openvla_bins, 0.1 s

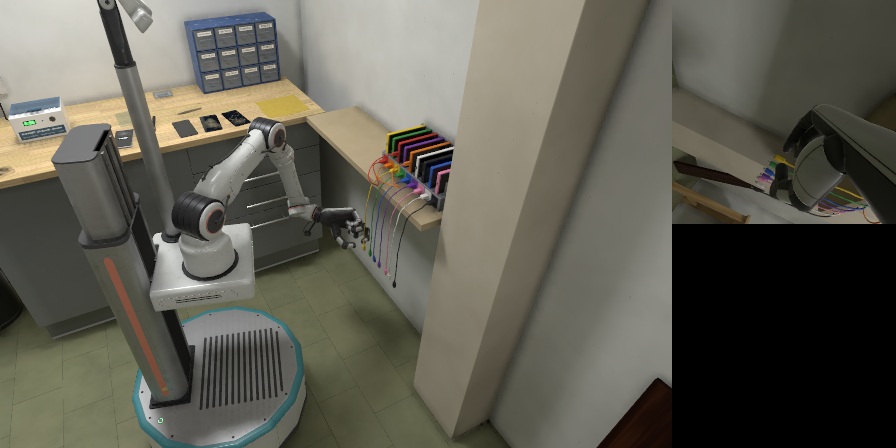R 92 80 1702, 49 68 -55, 87 -31 38, 11, tips 25 44 154, 25 90 157, 9 62 105, -14 57 94, -30 55 85. Base. Camera 1728, -1 -79 -61

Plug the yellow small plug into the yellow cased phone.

132 129 125 128 129 127 20 128 128 128 128 128 128 128 128 128 128 128 128 128 128 128 128 128 128
